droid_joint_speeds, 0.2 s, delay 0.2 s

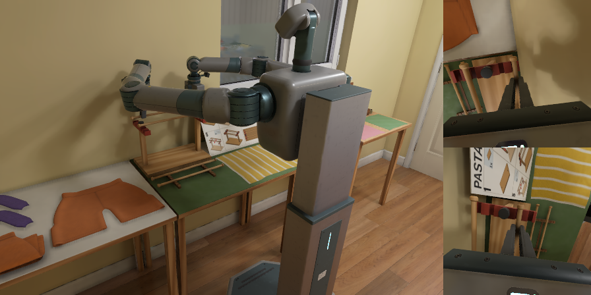R joints 91 2 -87 65 89 -93 -26, 688 65 1047, 0 0 -100, -100 1 0, 11. L joints 86 36 -78 69 77 -87 -58, 799 310 1052, 21 0 -98, 98 -1 21, 10. Torso joints 775. Base. Camera -695 867 1622, 73 -52 -44, -57 -82 2

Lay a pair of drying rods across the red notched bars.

[0.00, -0.01, 0.00, -0.01, 0.00, 0.00, -0.01, 1.00, 0.00, 0.00, 0.00, -0.01, 0.00, 0.00, -0.01, 1.00, 0.000, 0.000, 0.000, 0.00]
